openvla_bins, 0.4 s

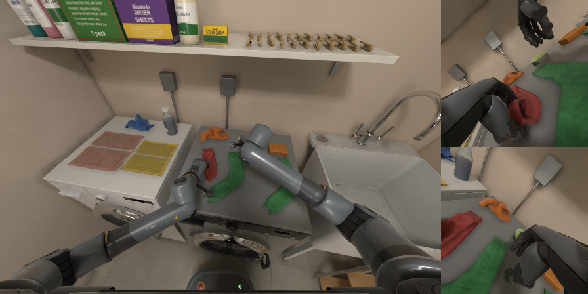R 109 27 699, -1 70 72, -2 -72 70, 37, tips 16 20 123, 26 74 125, 6 74 125, -15 74 121. L -80 124 714, 7 38 92, -17 92 -36, 51, tips 17 -13 124, 27 -80 125, 6 -80 124, -16 -80 121. Base. Head 0 46. Camera 1477, 0 -70 -72

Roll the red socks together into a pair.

128 128 128 128 128 128 100 128 128 128 128 128 128 128 128 128 128 128 128 128 131 131 106 126 131 80 129 120 127 127 135 127 128 134 128 129 134 128 128 128 128 128 128
